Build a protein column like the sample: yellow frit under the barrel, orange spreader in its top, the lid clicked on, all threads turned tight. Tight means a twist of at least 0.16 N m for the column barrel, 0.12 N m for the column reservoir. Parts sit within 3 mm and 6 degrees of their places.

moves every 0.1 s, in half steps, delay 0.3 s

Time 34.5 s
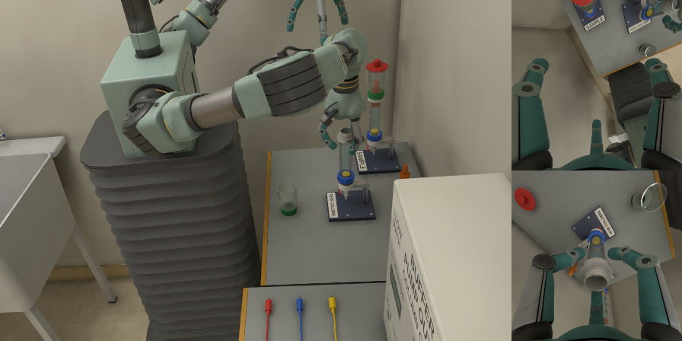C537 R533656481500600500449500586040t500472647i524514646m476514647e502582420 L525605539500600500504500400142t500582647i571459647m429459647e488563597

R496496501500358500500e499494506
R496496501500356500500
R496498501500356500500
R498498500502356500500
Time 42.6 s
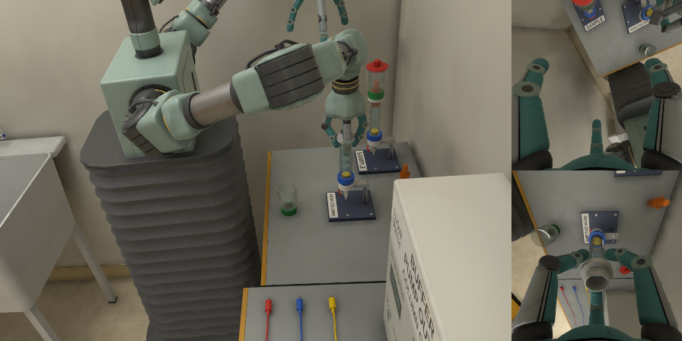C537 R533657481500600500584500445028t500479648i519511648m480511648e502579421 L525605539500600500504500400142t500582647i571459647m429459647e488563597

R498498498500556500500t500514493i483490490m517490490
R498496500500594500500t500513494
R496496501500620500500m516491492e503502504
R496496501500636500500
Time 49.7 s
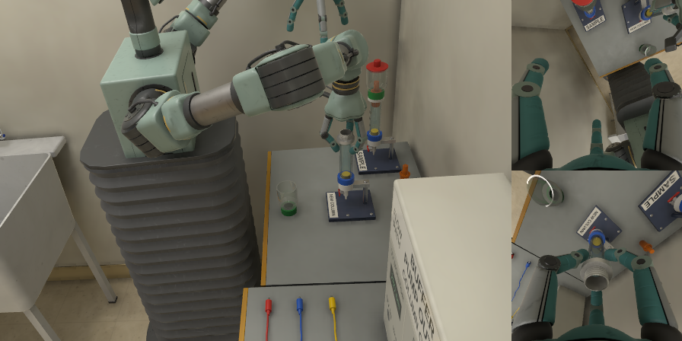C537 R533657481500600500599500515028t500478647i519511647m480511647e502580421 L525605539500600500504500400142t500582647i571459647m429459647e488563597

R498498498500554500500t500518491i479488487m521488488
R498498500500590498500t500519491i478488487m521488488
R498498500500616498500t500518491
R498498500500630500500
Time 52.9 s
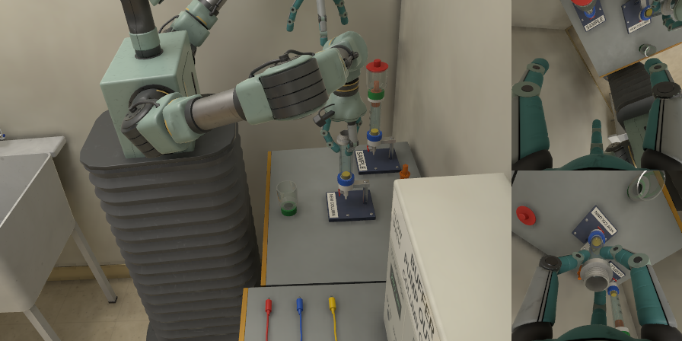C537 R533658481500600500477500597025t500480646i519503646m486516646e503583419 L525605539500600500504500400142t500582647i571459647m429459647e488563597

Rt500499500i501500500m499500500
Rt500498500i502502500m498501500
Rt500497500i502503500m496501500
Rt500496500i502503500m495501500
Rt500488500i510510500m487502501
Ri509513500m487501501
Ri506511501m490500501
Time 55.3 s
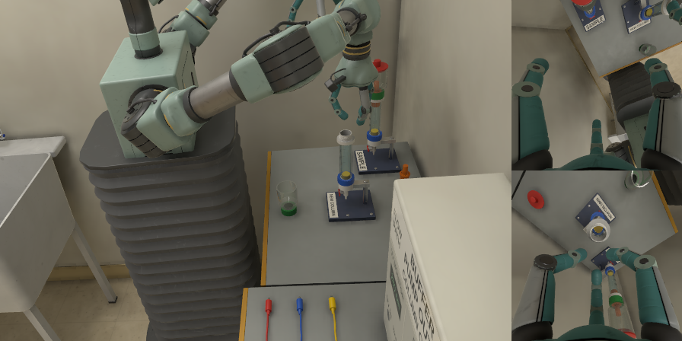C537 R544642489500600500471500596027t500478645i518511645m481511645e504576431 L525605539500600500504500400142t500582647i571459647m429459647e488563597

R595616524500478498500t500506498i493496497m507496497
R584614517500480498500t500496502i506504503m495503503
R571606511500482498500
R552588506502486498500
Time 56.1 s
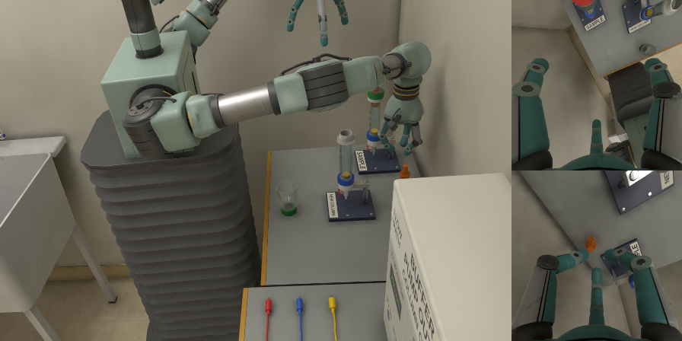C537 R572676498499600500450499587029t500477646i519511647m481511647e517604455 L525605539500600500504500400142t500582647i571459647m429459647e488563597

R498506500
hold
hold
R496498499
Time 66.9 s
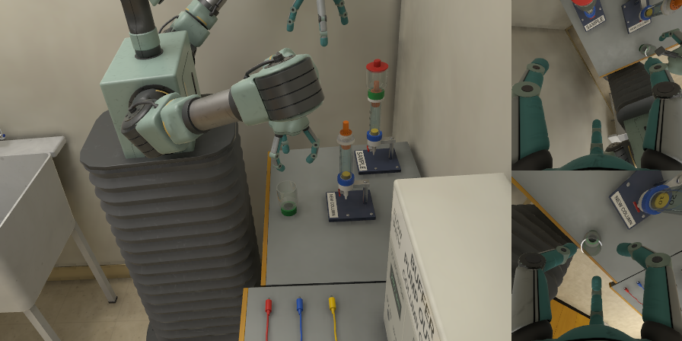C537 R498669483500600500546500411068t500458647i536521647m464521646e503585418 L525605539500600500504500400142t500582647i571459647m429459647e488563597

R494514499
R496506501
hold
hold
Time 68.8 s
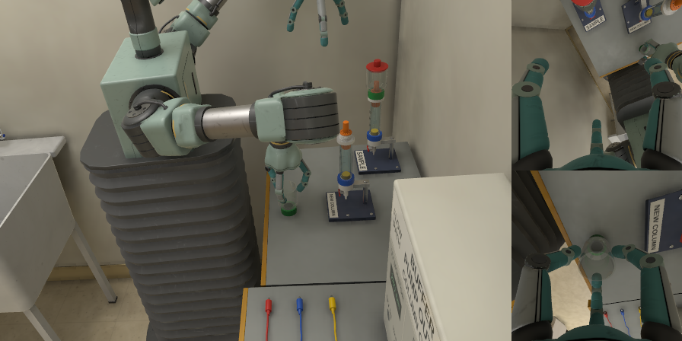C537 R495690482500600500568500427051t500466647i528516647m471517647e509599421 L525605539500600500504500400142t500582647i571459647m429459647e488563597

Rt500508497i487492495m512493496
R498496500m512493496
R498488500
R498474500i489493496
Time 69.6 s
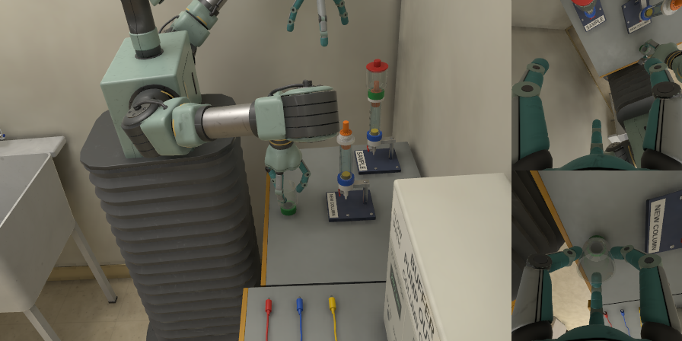C537 R495689482500600500568500427048t500468646i527516646m472516646e509597422 L525605539500600500504500400142t500582647i571459647m429459647e488563597

R525360502500466500500
R531352501500462500500
R539348502500462500500
R547348501500462500500
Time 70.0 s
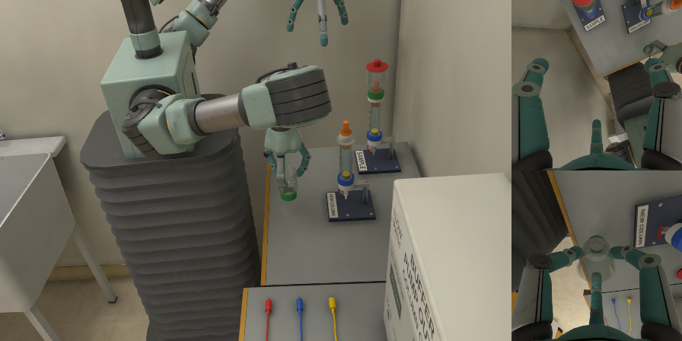C537 R497674482500600500575500434048t500468646i527515646m472516646e504586419 L525605539500600500504500400142t500582647i571459647m429459647e488563597

R555352502500462500500
R563358500500462500500
R575364501498460500500e471444525
R585374499498460500500e480450538
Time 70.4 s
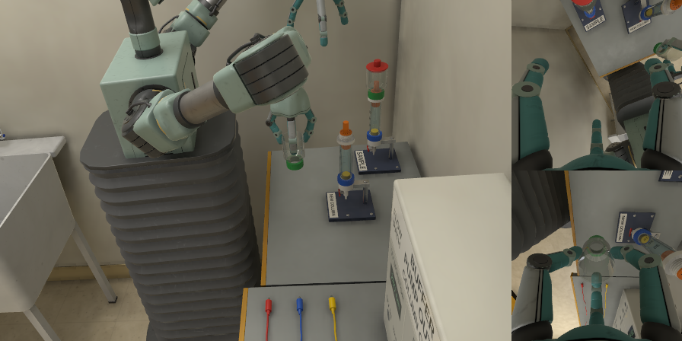C537 R503649482500600500587500452048t500468646i527515646m472516646e494571415 L525605539500600500504500400142t500582647i571459647m429459647e488563597

R591396498498464500500
R590422496500468500500
R582458495500474498500
R566486494500480498500
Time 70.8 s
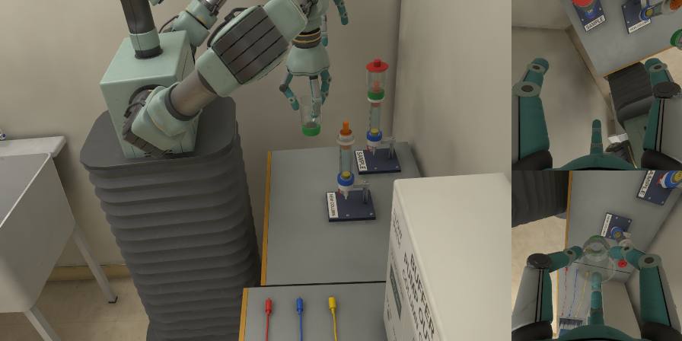C537 R518623482499600500597501475048t500468646i527515646m472516646e487560420 L525605539500600500504500400142t500582647i571459647m429459647e488563597

R542506496500488498500
R522512497
R506510499
hold
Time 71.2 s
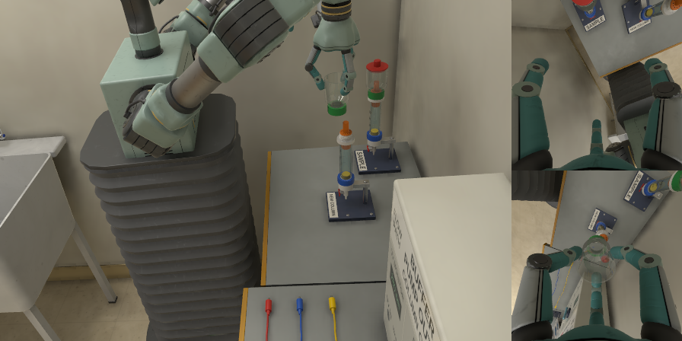C537 R531616481499600500599501489048t500468646i527515646m472516646e490560425 L525605539500600500504500400142t500582647i571459647m429459647e488563597

R496502501
hold
hold
hold
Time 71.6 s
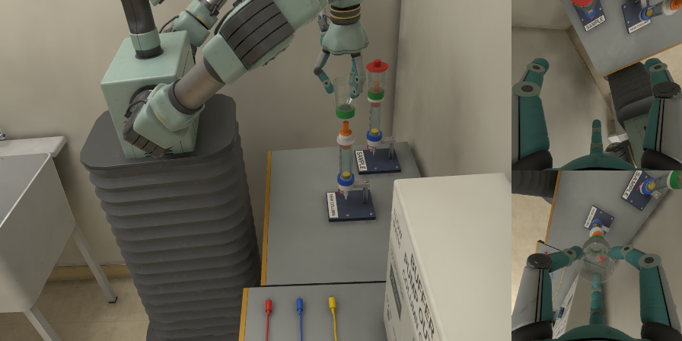C537 R533618481500600500600500491048t500468646i527515646m472516646e490560425 L525605539500600500504500400142t500582647i571459647m429459647e488563597

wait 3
R496506501
R498518500
R498536500
R498548500
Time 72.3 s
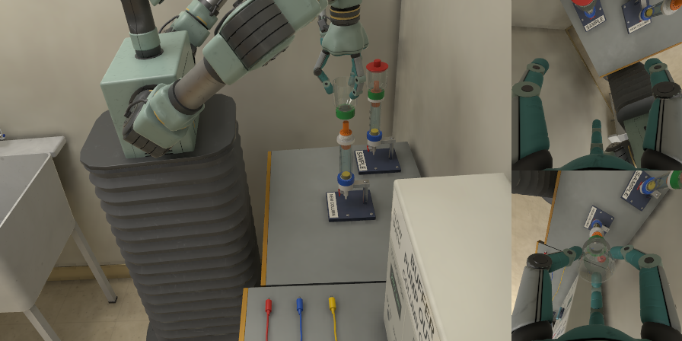C537 R533618481500600500600500491048t500468646i527515646m472516646e491561425 L525605539500600500504500400142t500582647i571459647m429459647e488563597

R498550500
R498544500
R498532500
R496524501
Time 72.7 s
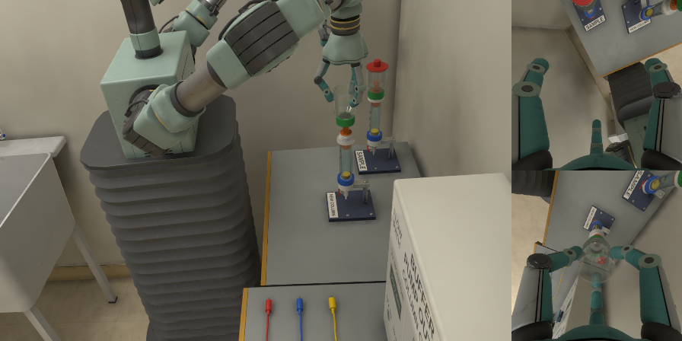C537 R533626481500600500600500491048t500468646i527515646m472516646e493564423 L525605539500600500504500400142t500582647i571459647m429459647e488563597

R496516501t500509498m512495497
R496512501
R498508500
hold
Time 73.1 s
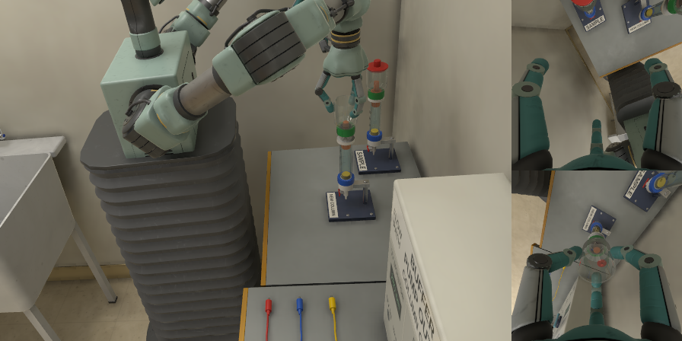C537 R533631481500600500600500491048t500468646i527515646m472516646e495567422 L525605539500600500504500400142t500582647i571459647m429459647e488563597

hold
R496500501500526500500
R496500501500556500500
R496500501500594500500e501496508
R496500501500618500500
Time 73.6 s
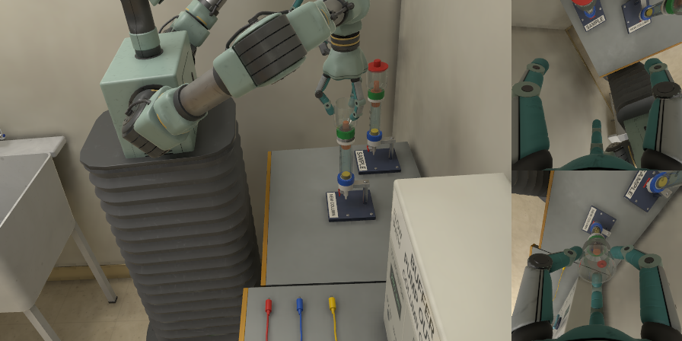C537 R533632481500600500600500491048t500468646i527516646m472517646e495567422 L525605539500600500504500400142t500582647i571459647m429459647e488563597

R496500501500634500500
R496500501500638500500i488494496m511493496
R496500501500640500500
R496500501500640500500
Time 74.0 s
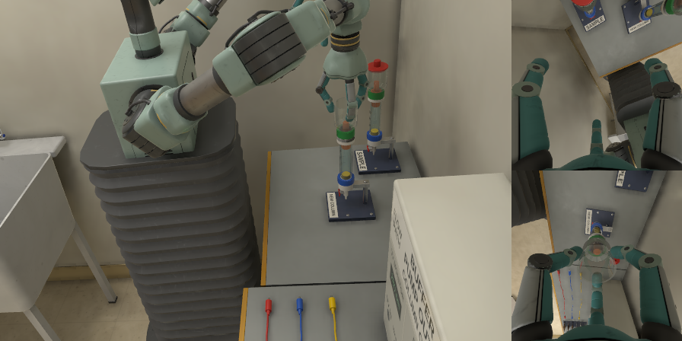C537 R533632481500600500586500450048t500468646i527515646m473517646e494567422 L525605539500600500504500400142t500582647i571459647m429459647e488563597

R496500501500640500500
R496500501500640500500e501494508
R496500501500640500500
R496500501500640500500
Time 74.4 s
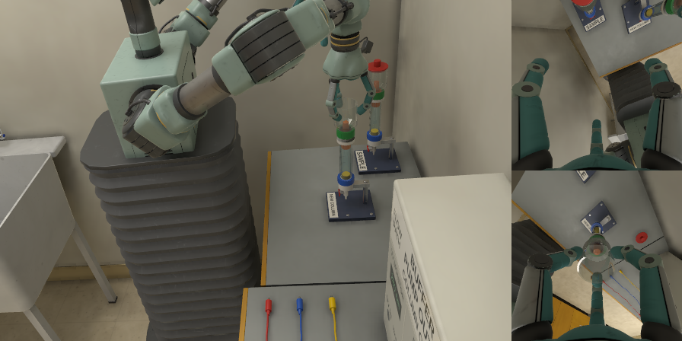C537 R533632481500600500513500401048t500468646i527516646m473517646e494566423 L525605539500600500504500400142t500582647i571459647m429459647e488563597

R496500501500638500500
R496500501500638500500
R496500501500638500500
R496500501500640500500t500508497i488495496e500494510
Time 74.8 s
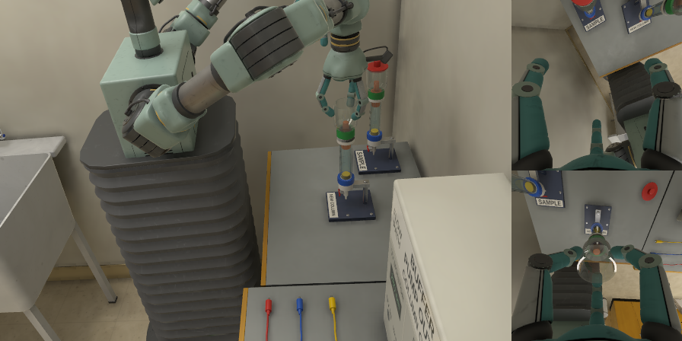C537 R533632481500600500445500416048t500468646i528516646m473517646e494565423 L525605539500600500504500400142t500582647i571459647m429459647e488563597

R496500501500640500500
R496500501500640500500
R496500501500638500500
R496500503500638500500
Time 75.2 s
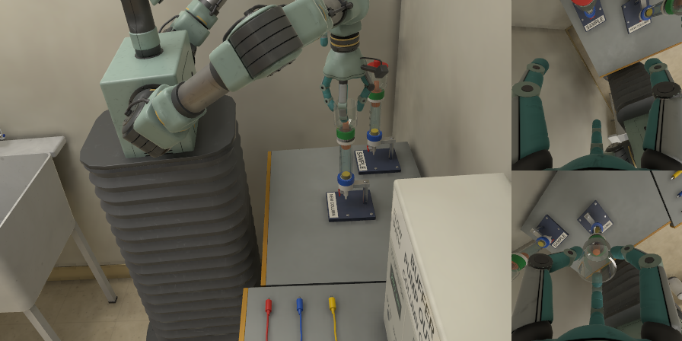C537 R533632481501600500400501492048t500468646i527516646m473516646e493564424 L525605539500600500504500400142t500582647i571459647m429459647e488563597

R496500503500638502500e498492514
R496500503500640500500
R496500501500640500500
R496500501500640500500
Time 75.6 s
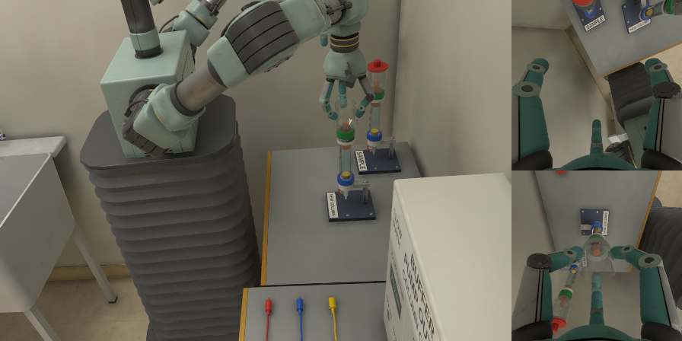C537 R533632481501600500426500567048t500468646i527516646m472516646e492562425 L525605539500600500504500400142t500582647i571459647m429459647e488563597

R496500501500638500500
R498500502500636500500
R496500501500620500500
R496500501500600500500
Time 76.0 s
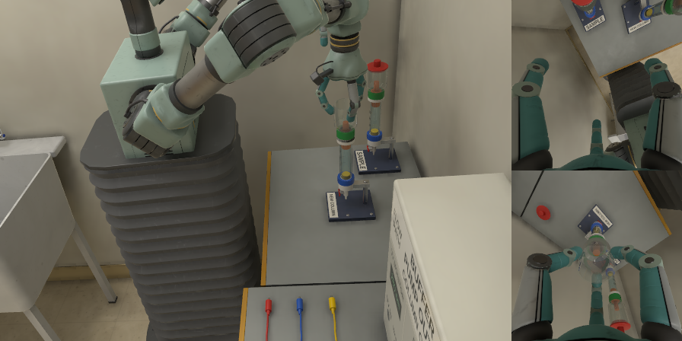C537 R533633481500600500487500599048t500468646i527516646m472516646e491561426 L525605539500600500504500400142t500582647i571459647m429459647e488563597

R496500501500562500500
hold
hold
hold
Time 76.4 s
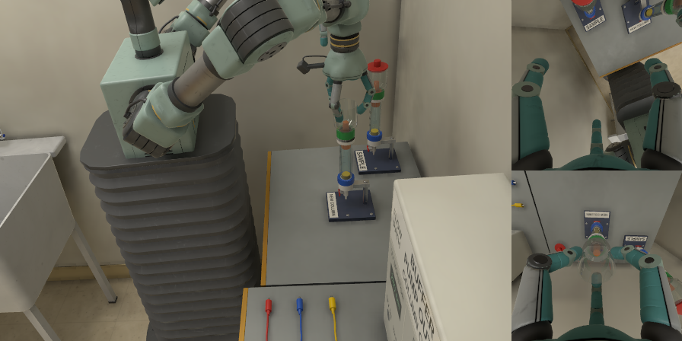C537 R533633481500600500556500583048t500468646i527516646m472516646e490559427 L525605539500600500504500400142t500582647i571459647m429459647e488563597

hold
R498498500t500504499i495497499m506497498
R498498500500494500500t500499500i499500500m501500500
R498498500500472500500t500498500i501501500m499501500
R496498501500442500500t500497500i502501500m498501500
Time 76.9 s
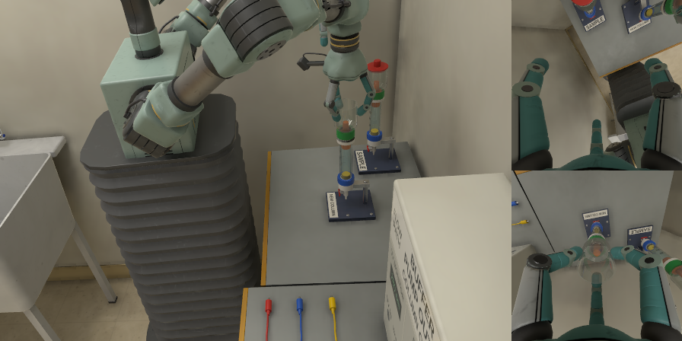C537 R533633481500600500567500574048t500468646i527516646m472516646e490559427 L525605539500600500504500400142t500582647i571459647m429459647e488563597

R496498501500406500500t500497500i503502500m497502500
R498498500500380500500t500496500i505503500m496503500e510510496
R498496500500364500500i505502500
R496498499500360500500t500497500
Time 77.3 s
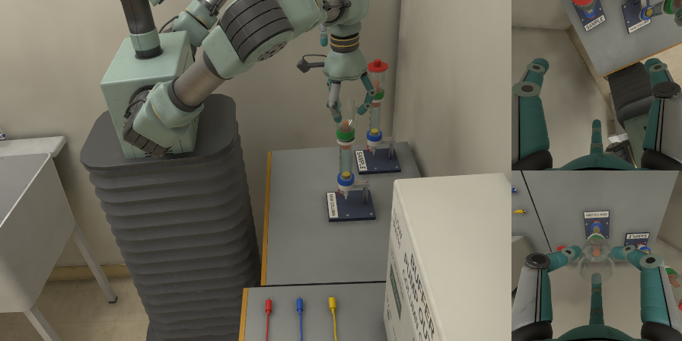C537 R533633481500600500551500586053t500465646i528517646m470517646e490559427 L525605539500600500504500400142t500582647i571459647m429459647e488563597

R496498501500358500500
R496498501500358500500i501500500
R498496500500358500500
R498496500500358500500
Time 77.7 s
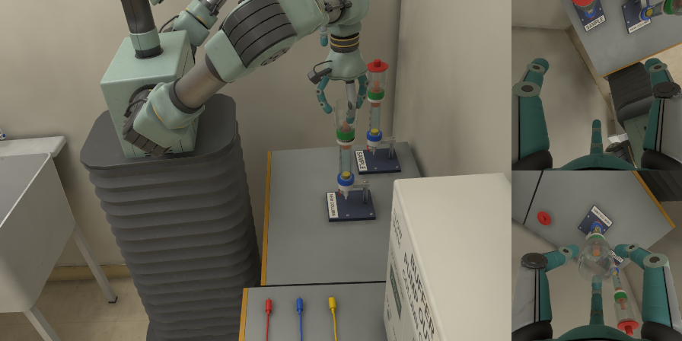C537 R533633481500600500477500597062t500461646i533520646m466520646e491561426 L525605539500600500504500400142t500582647i571459647m429459647e488563597

R498498500500358500500
R496498501500358500500e506508501
R498498500500358500500
R496498501500356500500
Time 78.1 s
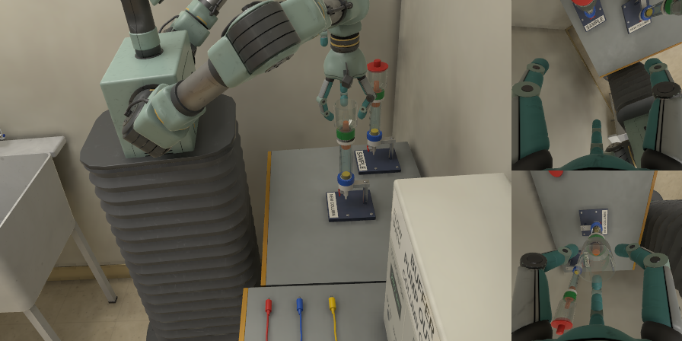C537 R533633481500600500412500548062t500461646i534519646m466520646e493563424 L525605539500600500504500400142t500582647i571459647m429459647e488563597

R498498500500356500500
R496498501500358500500
R498498500500358500500
R498498500500358500500
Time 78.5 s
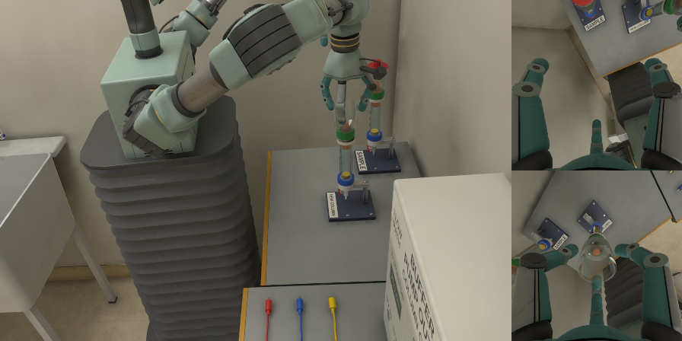C537 R533633481500600500409500458062t500461646i534519646m466520646e494565424 L525605539500600500504500400142t500582647i571459647m429459647e488563597

R498498500500358500500
R496496501500358500500e504504501
R496496501500358500500
R496496501500360500500
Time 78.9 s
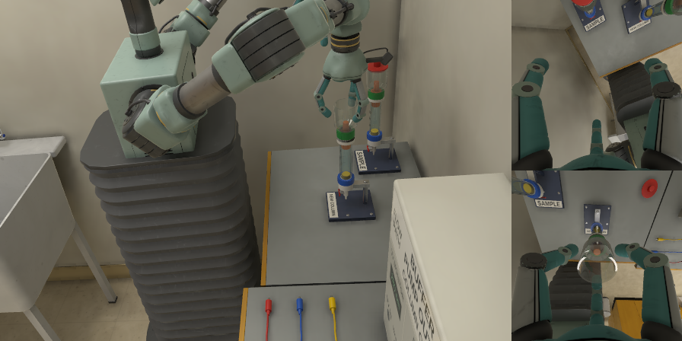C537 R533633481500600500460500408062t500461646i534519646m466520646e494566423 L525605539500600500504500400142t500582647i571459647m429459647e488563597

R498498500500376500500
R498498498502398500500t500503500i497498500m503498500
R498498498500434500500t500504500i496498500m504497500
R496498499500466500500i496498500
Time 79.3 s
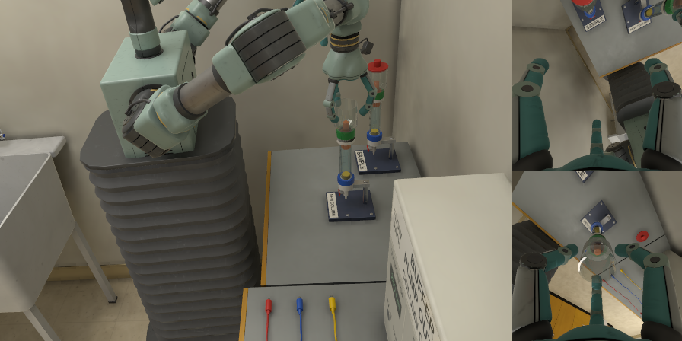C537 R533632481500600499541499409062t500461646i534519646m466520646e495566423 L525605539500600500504500400142t500582647i571459647m429459647e488563597

R496498501t500504500i496498500m504498500
R496498503500496500500t500504500i496498500m504498500
Rt500504500i501500500m504498500
R496498501500502500500t500504500i501500500m500501500
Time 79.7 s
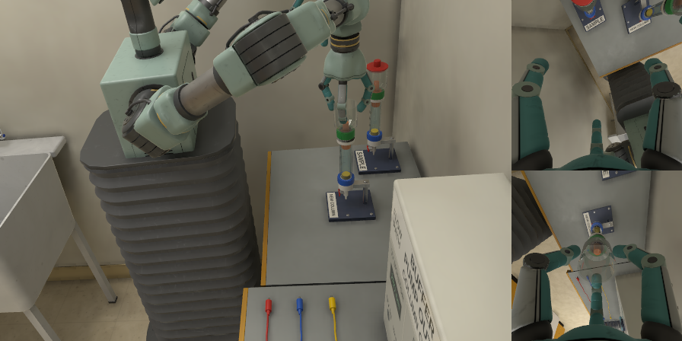C537 R533633481500600500572500430054t500465646i530518646m470517646e495567422 L525605539500600500504500400142t500582647i571459647m429459647e488563597

R498498500500524500500t500501500i497497499m503498499
R498498500500552500500t500504499i491495498m508495498
R498498500500588500500t500507498i487493496m512492496e501496506
R498498500500612500500
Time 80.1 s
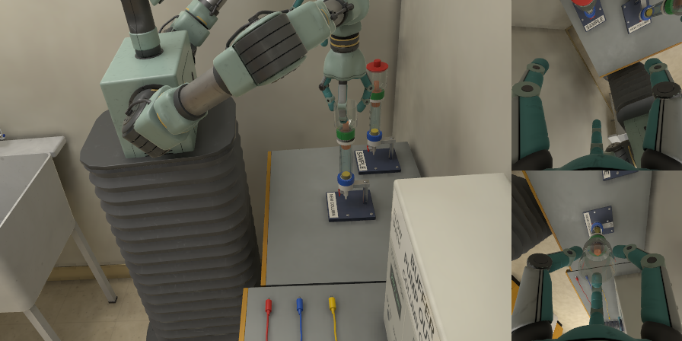C537 R533633481500600500572500431051t500468646i530518647m471517647e495567422 L525605539500600500504500400142t500582647i571459647m429459647e488563597

R496498501500626500500
R496498501500630498500
R496498501500630498500t500508498i489495497
R496498501500630500500
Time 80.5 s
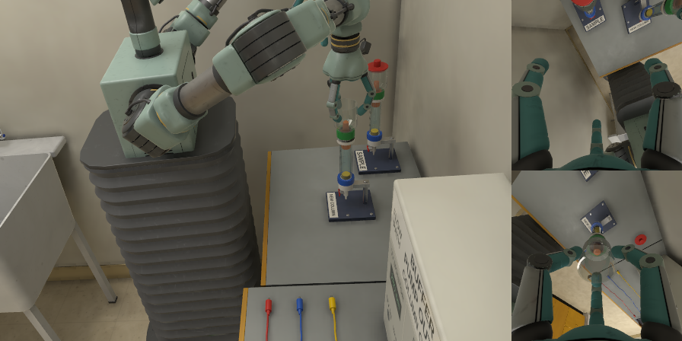C537 R533633481500600500530500404049t500468646i529516646m472516646e495566423 L525605539500600500504500400142t500582647i571459647m429459647e488563597

R496498501500630500500e499496508
R498498500500632500500
R496498501500632500500
R496498501500632500500
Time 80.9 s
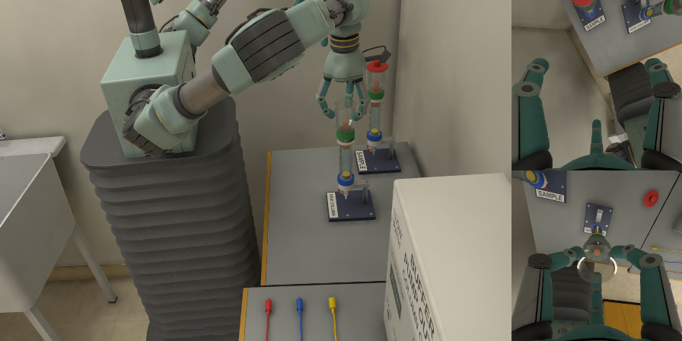C537 R533633481500600500447500415048t500468646i529516646m472516646e494566423 L525605539500600500504500400142t500582647i571459647m429459647e488563597

R496498501500632500500
R496498501500632500500
R496498501500630500500e500492510
R496498501500630500500
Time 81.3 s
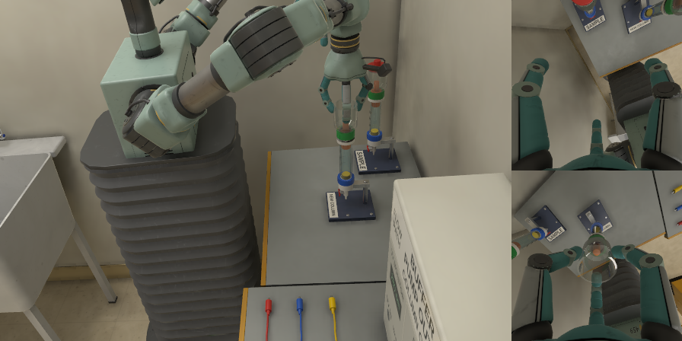C537 R533633481500600500403500476048t500468646i528516646m472515646e493565423 L525605539500600500504500400142t500582647i571459647m429459647e488563597

R496498501500630500500
R496498501500632500500
R496498501500632500500
R496498501500632500500
